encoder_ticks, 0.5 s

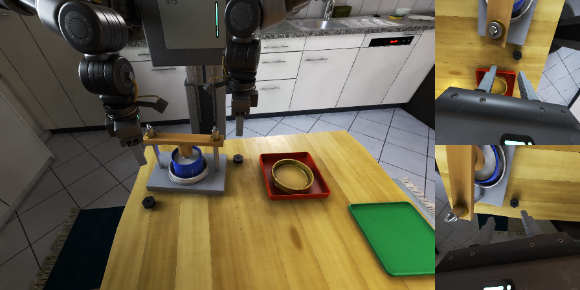R joints 107 14 -116 100 -66 13 61, 503 -122 971, 0 0 -100, 92 40 0, 56. L joints 107 20 -112 129 -68 3 102, 387 146 969, 1 0 -100, -100 7 -1, 46. Torso joints 751. Base. Camera 871 103 1324, -75 -4 -66, -3 100 -3
3265,2212,727,3187,1300,2200,2745,56,3268,2276,773,3512,1280,2086,3207,46,751,0,0,2048

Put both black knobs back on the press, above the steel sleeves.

3156,2186,640,3056,1389,2144,2413,56,3107,2269,703,3510,1294,1892,3199,56,751,0,0,2048
